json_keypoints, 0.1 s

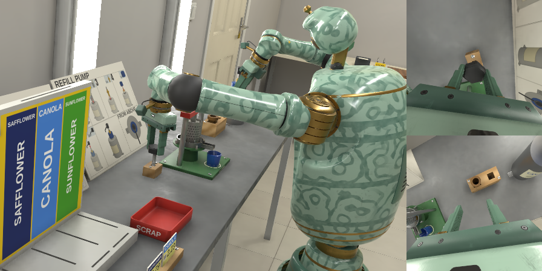R 516 -288 213, 42 -2 -91, -5 -100 0, 56. L 556 203 86, -1 0 -100, 93 -37 -1, 43. Base. Camera -173 1468 639, 40 -86 -32, -88 -46 15
{"right": {"points": [465.2, -284.7, 322.0, 517.7, -249.6, 213.1, 513.9, -325.4, 213.3]}, "left": {"points": [557.4, 202.9, 206.0, 585.0, 191.1, 85.7, 526.8, 214.2, 86.4]}, "base": [0.0, 0.0, 0.000]}

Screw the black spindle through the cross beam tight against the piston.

{"right": {"points": [464.7, -284.9, 322.2, 517.3, -249.7, 213.3, 513.5, -325.6, 213.5]}, "left": {"points": [558.7, 202.5, 229.8, 581.9, 192.5, 109.5, 532.4, 212.2, 110.1]}, "base": [0.0, -0.2, 0.000]}
